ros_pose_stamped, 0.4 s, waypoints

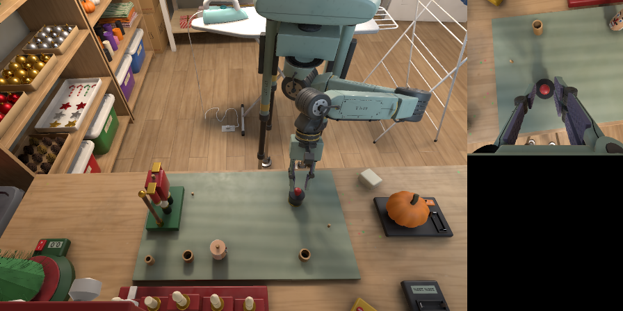R 640 41 975, 39 4 -92, 10 -99 0, 33. Camera 1089 -25 1651, -59 -18 -78, -23 97 -4
pose: {position: {x: 0.6404, y: 0.0413, z: 0.9755}, orientation: {x: -0.979, y: -0.050, z: -0.200, w: 0.010}}
gripper: {position: 0.0329}

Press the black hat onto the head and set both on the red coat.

pose: {position: {x: 0.6423, y: 0.0404, z: 0.9811}, orientation: {x: -0.976, y: -0.096, z: -0.194, w: 0.020}}
gripper: {position: 0.0656}
